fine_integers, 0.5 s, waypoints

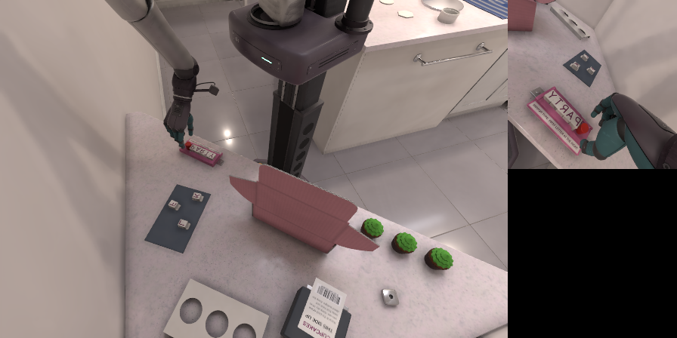R 342 -109 59, 3 -3 -100, 82 57 1, 30, tips 15 16 124, 15 78 126, 6 43 74, -10 40 66, -21 39 60. Base. Camera 513 475 693, -36 -44 -82, -78 63 1
34228,-10915,5921,14466,27452,-142,2979,1496,1579,12429,1469,7776,12579,641,4340,7443,-968,4010,6606,-2102,3874,5973,0,0,0

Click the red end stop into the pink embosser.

30721,-12353,10099,9959,26321,-1342,2953,1507,1538,12437,1463,7766,12581,640,4315,7381,-972,4019,6609,-2075,3865,5973,4,-1,0
